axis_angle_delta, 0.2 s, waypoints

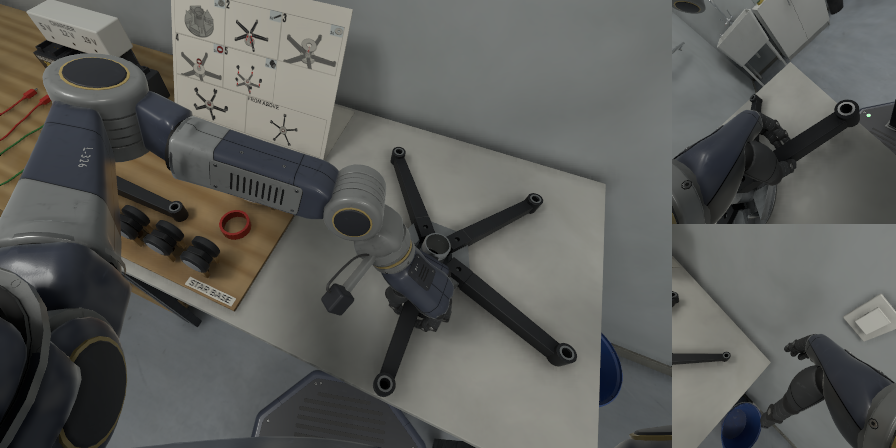R 463 -428 314, 0 0 -100, 100 0 0, 96, tips 15 -12 123, 21 106 124, 4 106 125, -13 107 122, -28 104 102. L 272 -81 56, 0 0 -100, 32 95 0, 19, tips 16 -29 124, 23 -64 125, 4 -64 124, -10 -43 56, -22 -42 51. Base. Head 9 58. Camera 101 9 572, 52 8 -85, 16 -99 0

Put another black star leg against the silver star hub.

right position: 0.0 0.0 0.0
left position: 0.0 -0.1 -0.1; rotation: 0.04 0.04 -1.00 1.5; gripper: 0.5; thumb: 0.4 -4.0 -1.9; index: -0.2 1.8 -0.7; middle: 0.0 1.7 -0.8; ring: 0.0 0.0 0.0; little: 0.0 0.0 0.0
base: 0.0 0.0 0.1
